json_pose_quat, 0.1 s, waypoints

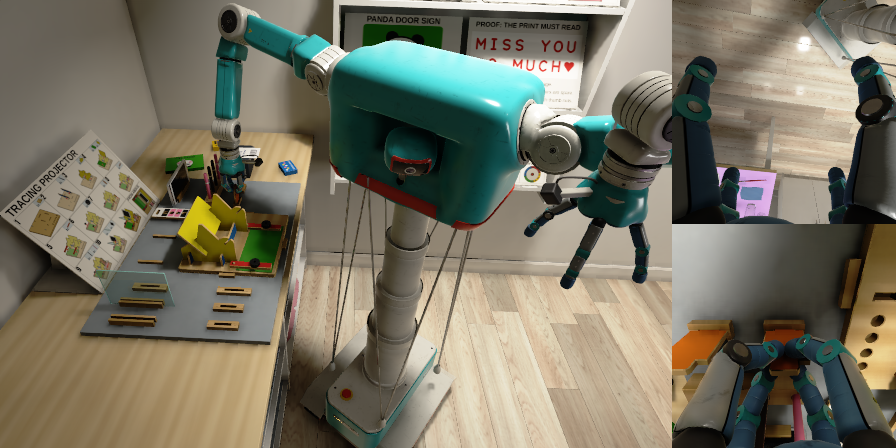R 136 -575 74, 1 0 -100, 99 -16 1, 5, tips 0 -9 122, 10 0 122, 0 9 122, -10 0 122. L 265 390 464, 0 0 -100, 0 -100 0, 126, tips 0 73 123, 73 0 123, 0 -73 123, -73 0 123. Base. Camera 829 377 862, -61 -47 -63, -62 78 2
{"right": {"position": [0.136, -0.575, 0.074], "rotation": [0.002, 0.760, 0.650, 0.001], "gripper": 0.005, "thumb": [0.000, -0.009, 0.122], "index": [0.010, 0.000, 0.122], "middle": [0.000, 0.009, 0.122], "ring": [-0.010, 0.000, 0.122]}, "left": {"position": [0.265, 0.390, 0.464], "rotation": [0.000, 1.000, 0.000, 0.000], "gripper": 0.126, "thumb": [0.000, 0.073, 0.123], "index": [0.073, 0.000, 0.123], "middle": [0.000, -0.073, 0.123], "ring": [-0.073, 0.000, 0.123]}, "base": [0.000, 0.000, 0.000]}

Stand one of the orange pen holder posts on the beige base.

{"right": {"position": [0.138, -0.574, 0.091], "rotation": [-0.002, 0.760, 0.650, -0.003], "gripper": 0.000, "thumb": [0.000, 0.011, 0.108], "index": [-0.017, 0.000, 0.101], "middle": [0.000, -0.020, 0.099], "ring": [0.019, 0.000, 0.100]}, "left": {"position": [0.265, 0.391, 0.463]}, "base": [0.000, 0.000, -0.001]}
